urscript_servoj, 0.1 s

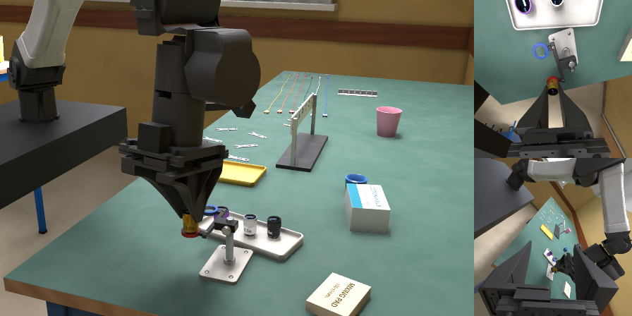R joints 12 1 152 -27 17 102, 279 -73 236, 2 99 -16, 72 10 69, 75. L joints 31 47 66 63 81 -70, 462 71 87, -3 -17 -98, 98 -20 0, 19. Camera 682 -430 360, -29 89 -35, 95 32 2
servoj([0.2148, 0.0119, 2.6442, -0.4764, 0.2883, 1.7760]) # right
rq_move(0) # right
servoj([0.5445, 0.8264, 1.1560, 1.0993, 1.4051, -1.2260]) # left
rq_move(190) # left

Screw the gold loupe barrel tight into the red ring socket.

servoj([0.5472, 0.8269, 1.1550, 1.1704, 1.3988, -1.6484]) # left
rq_move(199) # left
